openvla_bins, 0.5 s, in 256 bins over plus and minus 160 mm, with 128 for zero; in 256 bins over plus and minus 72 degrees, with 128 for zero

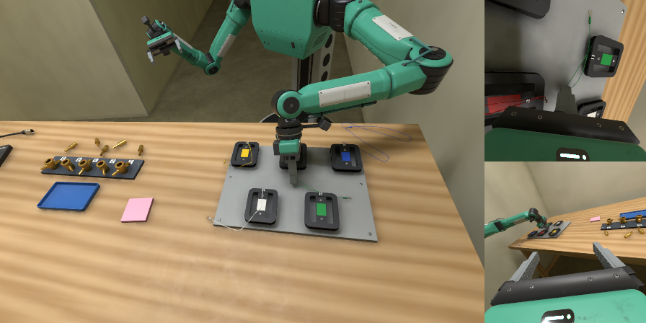R -307 -430 989, 37 76 -54, -90 43 -2, 110. L 144 49 684, 15 94 32, -26 35 -90, 0. Camera 586, -13 -66 -74

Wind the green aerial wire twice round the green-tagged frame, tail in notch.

128 128 128 128 128 128 255 128 129 126 122 96 117 0
